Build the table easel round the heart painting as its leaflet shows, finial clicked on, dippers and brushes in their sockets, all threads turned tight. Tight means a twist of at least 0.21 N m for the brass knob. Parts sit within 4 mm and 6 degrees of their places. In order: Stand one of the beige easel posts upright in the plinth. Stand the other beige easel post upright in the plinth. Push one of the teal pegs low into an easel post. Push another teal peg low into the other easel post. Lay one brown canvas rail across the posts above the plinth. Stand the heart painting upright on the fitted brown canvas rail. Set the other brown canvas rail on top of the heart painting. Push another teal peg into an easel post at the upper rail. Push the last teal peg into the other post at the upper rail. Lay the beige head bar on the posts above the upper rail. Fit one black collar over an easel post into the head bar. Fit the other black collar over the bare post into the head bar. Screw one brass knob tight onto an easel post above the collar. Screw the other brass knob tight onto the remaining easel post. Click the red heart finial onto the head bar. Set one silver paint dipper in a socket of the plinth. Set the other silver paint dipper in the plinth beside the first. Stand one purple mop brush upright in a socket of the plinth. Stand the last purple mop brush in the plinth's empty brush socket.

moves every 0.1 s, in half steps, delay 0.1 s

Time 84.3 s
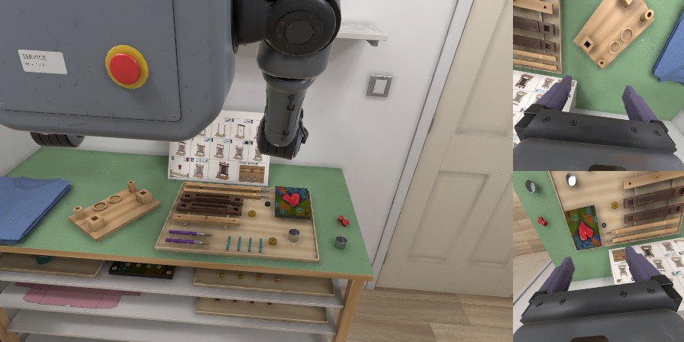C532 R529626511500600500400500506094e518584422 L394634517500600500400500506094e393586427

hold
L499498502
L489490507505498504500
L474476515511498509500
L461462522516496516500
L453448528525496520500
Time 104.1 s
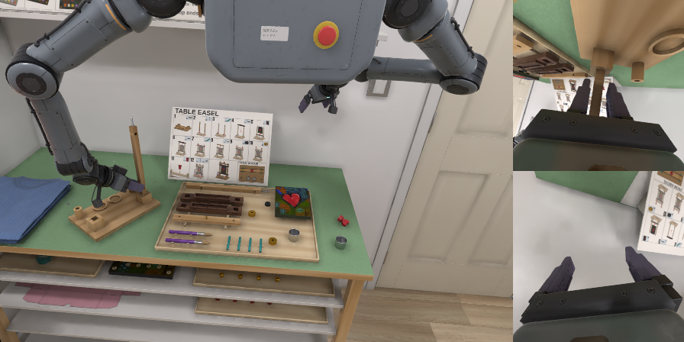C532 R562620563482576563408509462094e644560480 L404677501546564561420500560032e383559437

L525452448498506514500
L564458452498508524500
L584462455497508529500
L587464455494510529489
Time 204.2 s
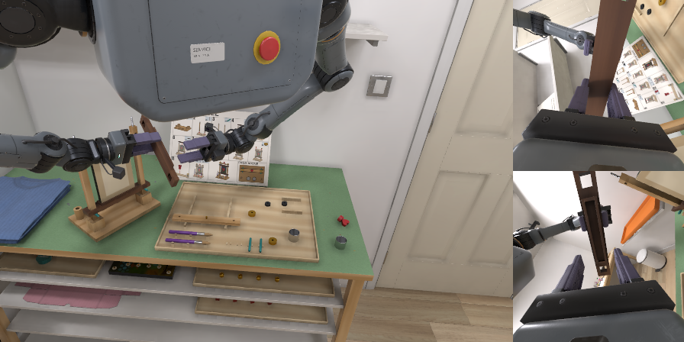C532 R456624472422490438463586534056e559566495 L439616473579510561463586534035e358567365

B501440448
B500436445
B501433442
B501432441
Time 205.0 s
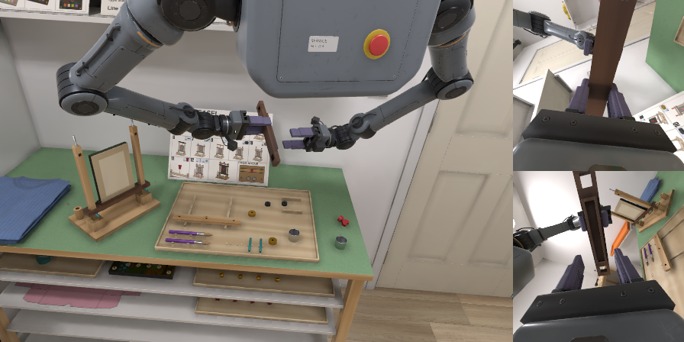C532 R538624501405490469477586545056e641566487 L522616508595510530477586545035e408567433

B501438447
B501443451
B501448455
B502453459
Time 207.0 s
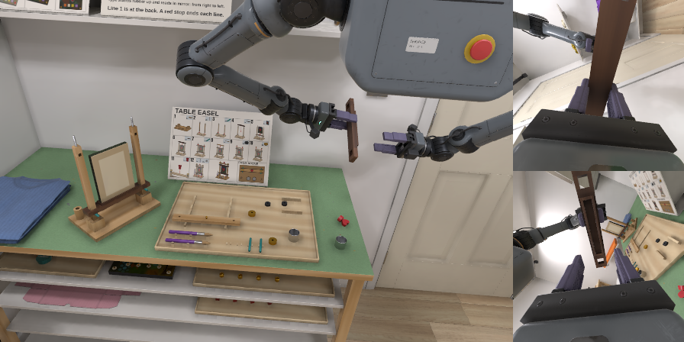C532 R609624503400490497490586550056e708566457 L586613514598518502483585550035e464561476

L401464503502502523500
L399466502502502523500
L399466502501502521500
L398468501501502521500
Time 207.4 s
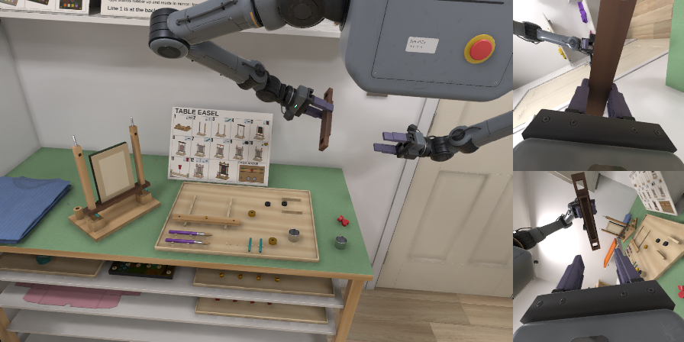C532 R609624503400490497490586550056e708566457 L564605515594535502469580551035e451542469

L397468502501502521500
L395470501501502521500
L395472498502502523500
L394474495502502523500
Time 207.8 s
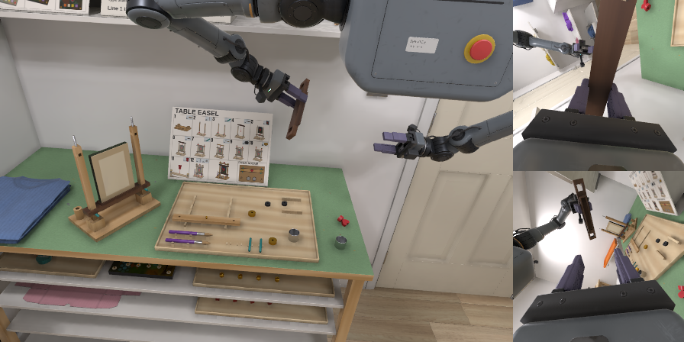C532 R609624503400490497490586550056e708566457 L540598515586550502456573552035e443524460

L393476497501502521500
L393478494501502521500
L391480493501502521500e496454458
L391482490501502521500e499462460
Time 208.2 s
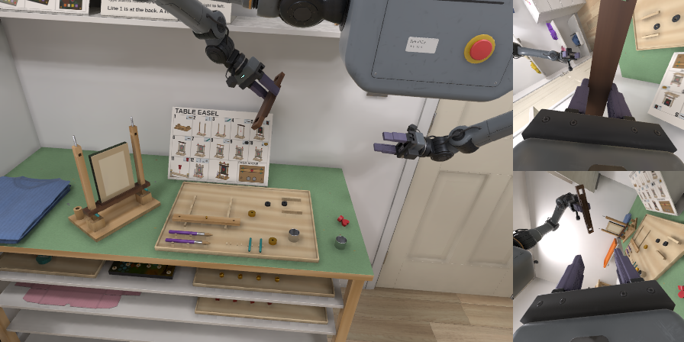C532 R609624503400490497490586550056e708566457 L516593513576564501445564554035e441509450

L391484487501502521500
L391488484502502523500
L390492482499502523500
L392494480499502523500
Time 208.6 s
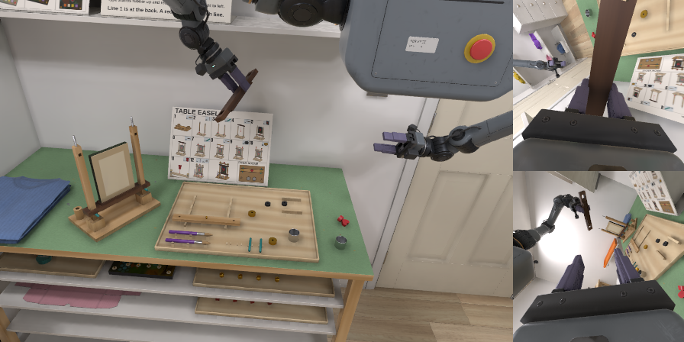C532 R609624503400490497490586550056e708566457 L492589510565576501436553555035e441500441

L391496477501502521500
L390498473502502523500
L391500472501502524500
L391504472499502523500
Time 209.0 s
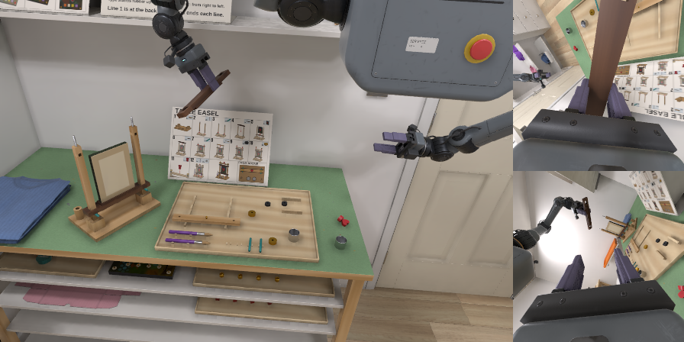C532 R609624503400490497490586550056e708566457 L468588505551586501428541556035e443493437

L392508470499502523500
L392510467499502523500
L392512467499502523500
L392514467501502524500
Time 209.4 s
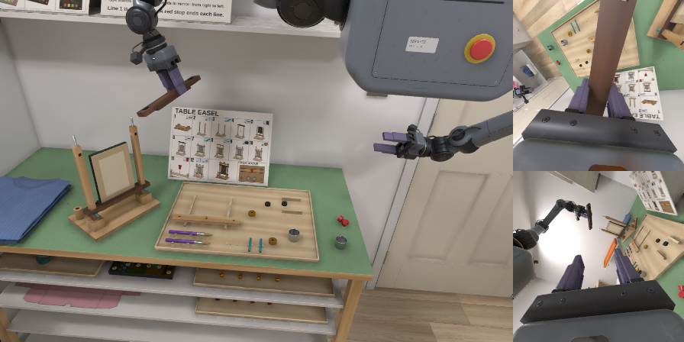C532 R609624503400490497490586550056e708566457 L443590498535594500423529558035e445487436

L393518469501502524500
L394522471499502523500
L394528477499502523500
L393536484501502524500
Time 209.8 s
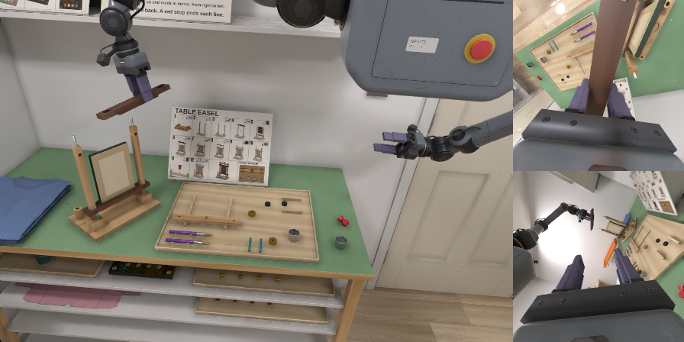C532 R609624503400490497490586550056e708566457 L419594491519598500421515559035e445486438

L399542494501502524500
L417548503499502520500
L440550510500500516500
L467544509501500511500
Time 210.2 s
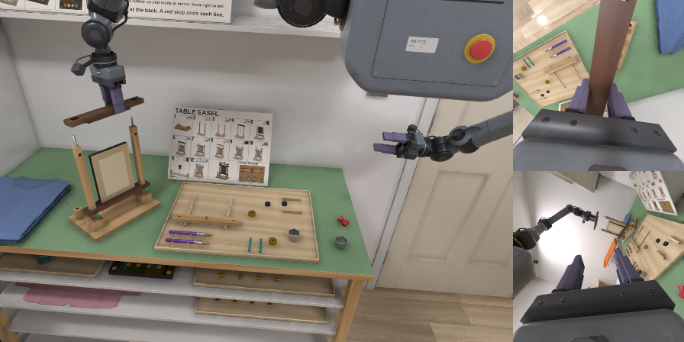C532 R609624503400490497490586550056e708566457 L399604490504600500420503560035e443493444

L486536507
L496520505
hold
L500500500
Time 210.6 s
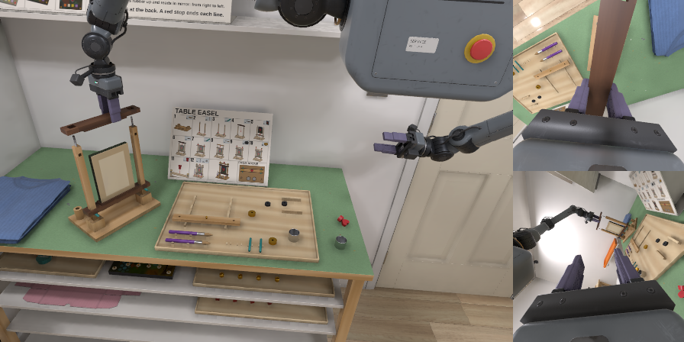C532 R609624503400490497490586550056e708566457 L396610491500600500420500561035e442499447

hold
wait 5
L497498500
hold
hold
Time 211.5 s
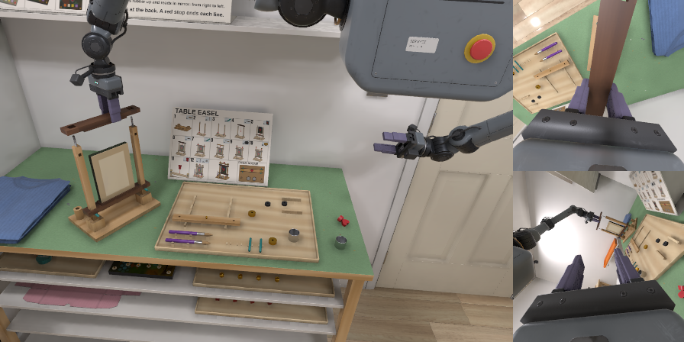C532 R609624503400490497490586550056e708566457 L396610491500600500420500560035e442499447

hold
L500514500
L501528498499500502500
L501542498
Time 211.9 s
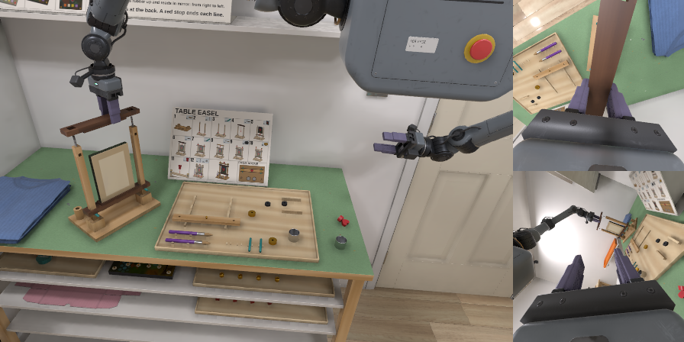C532 R609624503401490497490586550056e708566457 L396612491500600500420500560035e442499447

L501546498
L501540498
L500526500
L498516499
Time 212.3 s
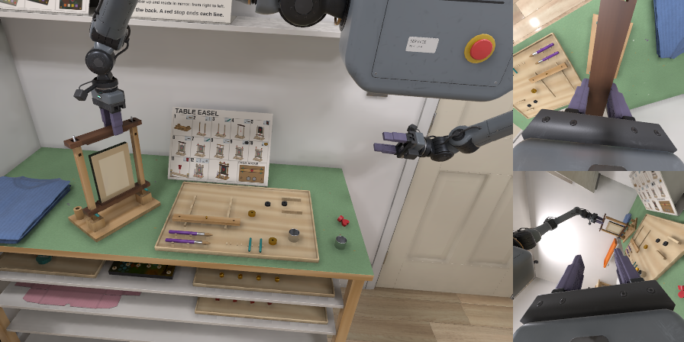C532 R609624503400490497490586550056e708566457 L396621491500600500420500560035e441505449

L497512500
hold
L502502501
hold
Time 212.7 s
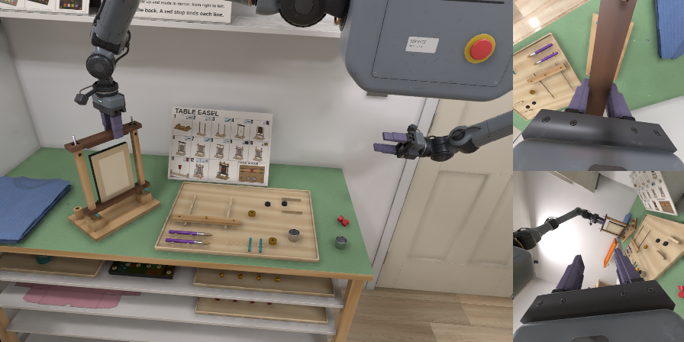C532 R609624503400490497490586550056e708566457 L396623491499600500420500560035e441507450

hold
hold
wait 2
L500508500
L498520499
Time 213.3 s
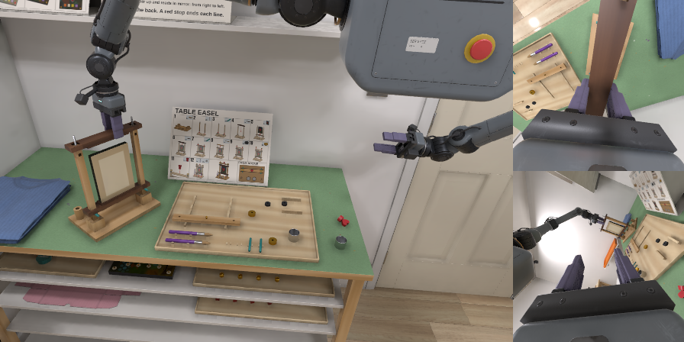C532 R609624503401490497490586550056e708566457 L396623491499600500420500560035e441507450

L498528499
L498530499
L500526500
L498518499
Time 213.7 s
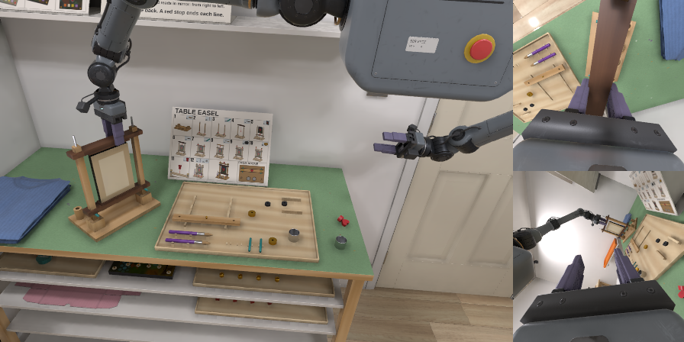C532 R609624503400490497490586550056e708566457 L396630491500600500420500560035e441512451

L498514499
L500512500
L500508500
hold
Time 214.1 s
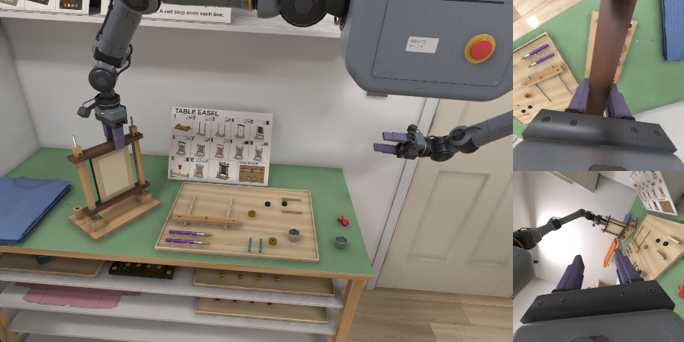C532 R609624503400490497490586550056e708566457 L396633491499600500420500560035e441515452

hold
hold
L500500500500500500515
hold
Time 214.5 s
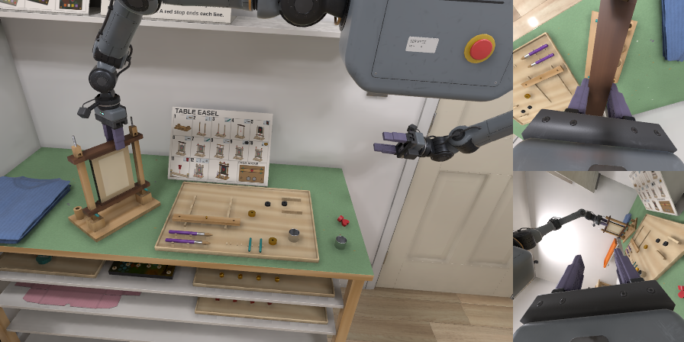C532 R609624503400490497490586550056e708566457 L396633491499600500420500560035e441515452

hold
hold
hold
hold
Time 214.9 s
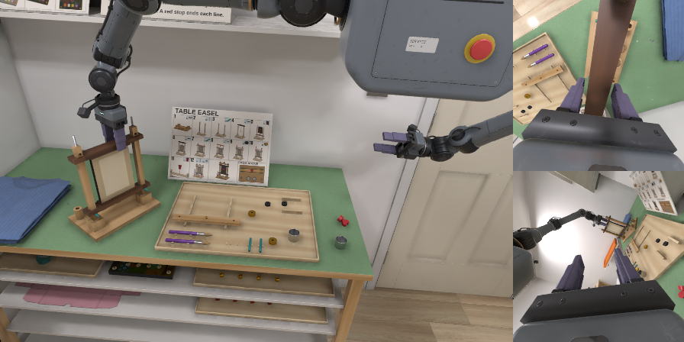C532 R609624503401490497490586550056e708566457 L395633491499600500420500560050e441515452

hold
hold
L500484500
L500464500
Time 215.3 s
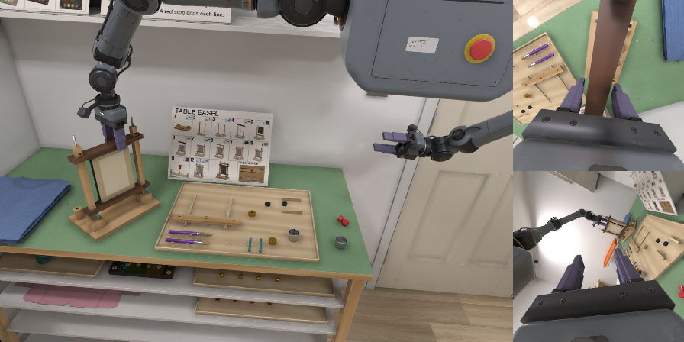C532 R609624503400490497490586550056e708566457 L396633491499600500420500560050e441515452

L500438500500502500500
L504424498500506500500
L511426496500516500500
L519438493500530500500
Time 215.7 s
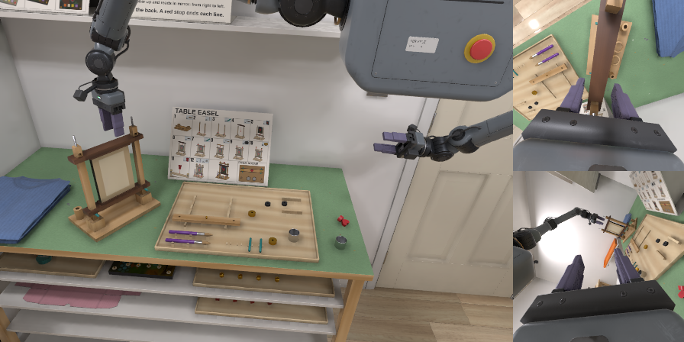C532 R609624503401490497490586550056e708566457 L396618490499600500423499563050e441505449

L534458487498536499500
L545474480498538499468
L555490478500538500500
L560500477500538500500e509468476
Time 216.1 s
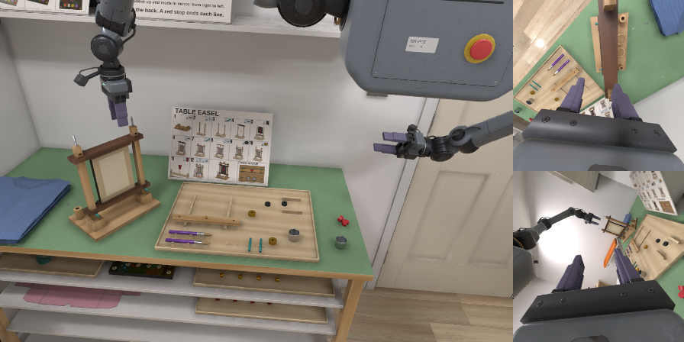C532 R609624503401490497490586550056e708566457 L405610487499600499443500582050e443492444

L566510474500538497500
L567516473500538497500
L569522474500536500500
L571528474500536500500
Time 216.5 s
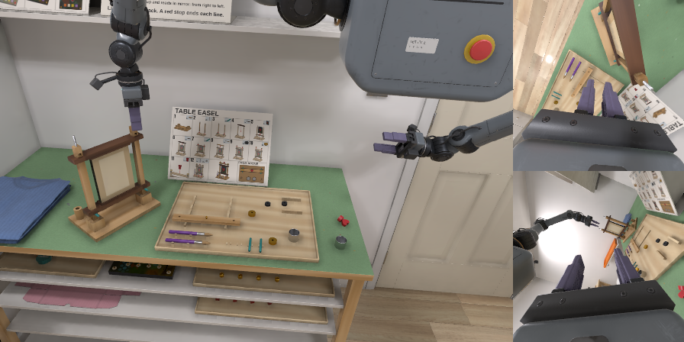C532 R609624503401490497490586550056e708566457 L419613481499600500470500595018e445485440

L571530471500538500500
L570532472500538500500
L570536472498538499500
L570538472498538499500
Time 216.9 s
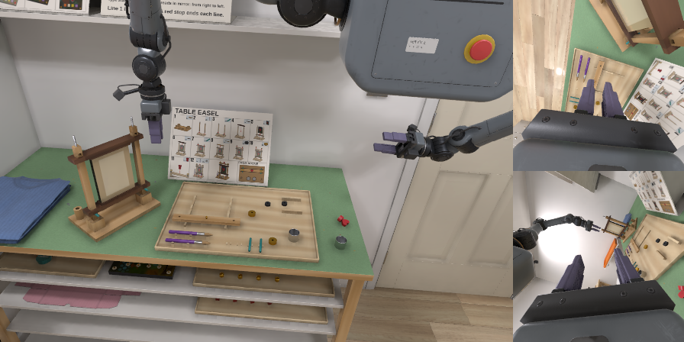C532 R609624503401490497490586550056e708566457 L435620475499600500499500600018e446484440

L570540472500536500500
L570542472501536498500
L571544471501538498500
L570544472500538500500
